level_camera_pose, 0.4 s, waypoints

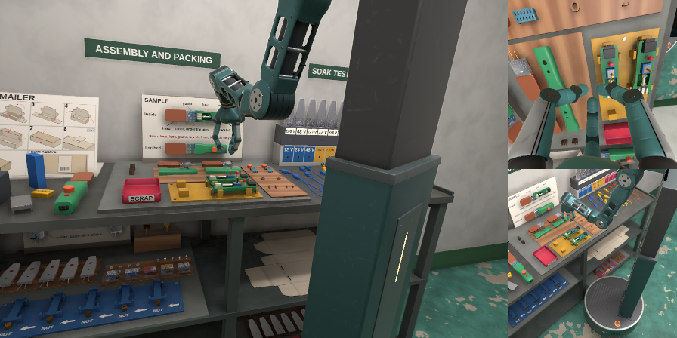R -70 222 1031, 1 100 0, -34 1 -94, 16, tips 0 -17 152, 14 8 152, -14 8 153. Base. Camera 357, 2 27 96, 100 -8 0
R483556508501600500466501406016t500500500i500500500m500500500 B500500500

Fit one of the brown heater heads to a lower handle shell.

R471536540500600500507500400016i501500500
